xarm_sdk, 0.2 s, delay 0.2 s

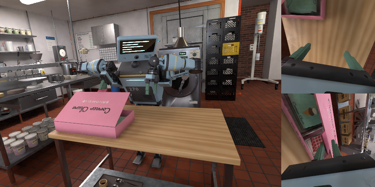R 546 -113 221, 73 -4 -68, 68 0 73, 23. L 466 226 183, 18 -9 -98, -97 15 -19, 110. Base. Camera 1466 533 436, -91 -35 -24, -34 94 -7
right.set_servo_cartesian([546.4, -113.2, 221.5, 132.7, 1.8, 88.3])
right.set_gripper_position(174)
left.set_servo_cartesian([465.8, 226.3, 183.3, -169.2, -3.3, -99.5])
left.set_gripper_position(850)
base.move(0.0, 0.0, 0.0)

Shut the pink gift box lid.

right.set_servo_cartesian([523.4, -112.8, 167.3, 129.1, 3.1, 86.3])
left.set_servo_cartesian([465.9, 226.3, 183.2, -169.2, -3.2, -99.4])
base.move(0.1, -0.2, 0.0)
